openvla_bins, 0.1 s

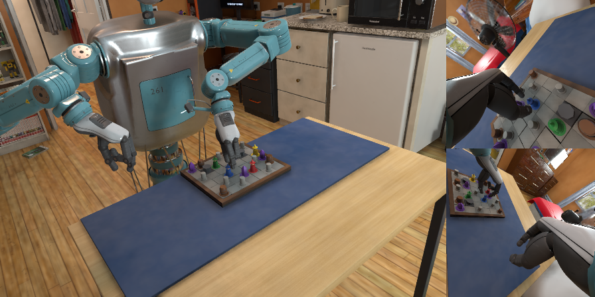R -237 41 806, 11 87 47, 95 5 -30, 12, tips 15 28 124, 15 67 126, 7 43 74. L 19 36 970, 11 89 45, -35 -39 85, 13, tips 16 -27 124, 15 -67 126, 6 -43 74. Base. Camera 1341, -11 -87 -48

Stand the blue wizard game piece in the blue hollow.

128 128 128 128 128 128 33 128 128 128 128 128 128 128 128 128 138 114 132 129 132 130 32 128 128 128 128 128 128 128 128 128 128 128 128
